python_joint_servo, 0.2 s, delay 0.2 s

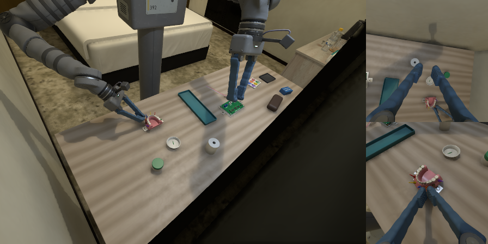R joints -15 65 -8 117 96 -47 -28, 443 -303 37, 45 56 -69, 80 -59 5, 1. L joints 100 -7 -90 45 -117 88 29, 712 -123 306, 35 -20 -91, -1 -98 21, 22. Camera 896 -530 609, -45 49 -75, 60 79 16
right.servo_j([-0.265, 1.140, -0.133, 2.043, 1.672, -0.821, -0.490])
right.gripper.move(0.001)
left.servo_j([1.739, -0.118, -1.575, 0.779, -2.046, 1.530, 0.501])
left.gripper.move(0.022)

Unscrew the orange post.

right.servo_j([-0.262, 1.115, -0.112, 2.040, 1.666, -0.858, -0.854])
right.gripper.move(0.000)
left.servo_j([1.739, -0.118, -1.575, 0.780, -2.047, 1.530, 0.501])
